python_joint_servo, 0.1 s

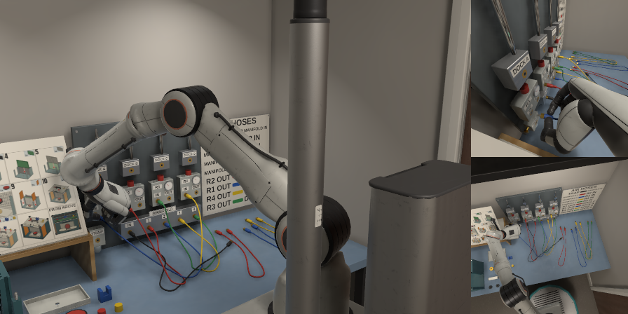R joints -18 48 73 149 -64 -10, 840 99 135, 55 10 -83, -6 -98 -16, 0, tips 25 52 155, 26 78 157, 9 64 89, -14 61 79, -31 60 72. Torso joints 579. Base. Camera -507 652 689, 75 -61 -25, -63 -77 -1
arm.servo_j([-0.316, 0.830, 1.272, 2.604, -1.117, -0.174])
arm.gripper.move(0.000)
arm.move_thumb(0.025, 0.052, 0.155)
arm.move_index(0.026, 0.078, 0.157)
arm.move_middle(0.009, 0.064, 0.089)
arm.move_ring(-0.014, 0.061, 0.079)
arm.move_little(-0.031, 0.060, 0.072)
torso.move(0.579)
base.move(0.000, 0.000, 0.000)

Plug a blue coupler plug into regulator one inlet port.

arm.servo_j([-0.317, 0.829, 1.276, 2.600, -1.114, -0.172])
arm.move_thumb(0.025, 0.057, 0.152)
arm.move_index(0.027, 0.073, 0.153)
arm.move_middle(0.009, 0.063, 0.089)
arm.move_ring(-0.015, 0.060, 0.080)
arm.move_little(-0.031, 0.059, 0.072)
